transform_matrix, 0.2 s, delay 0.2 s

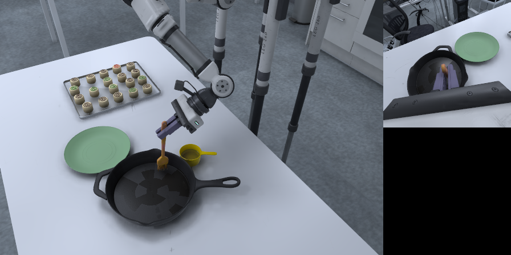R 648 326 915, 82 -14 -55, -18 -98 -2, 6. Base. Camera 923 977 1590, -37 -63 -68, -87 50 0
matrix: 0.539 -0.178 0.824 0.648 -0.115 -0.984 -0.137 0.326 0.835 -0.021 -0.550 0.915; gripper: 0.006
base: 0.000 0.000 0.000

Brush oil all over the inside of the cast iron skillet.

matrix: 0.540 -0.186 0.821 0.661 -0.104 -0.983 -0.154 0.371 0.835 -0.002 -0.550 0.913; gripper: 0.000
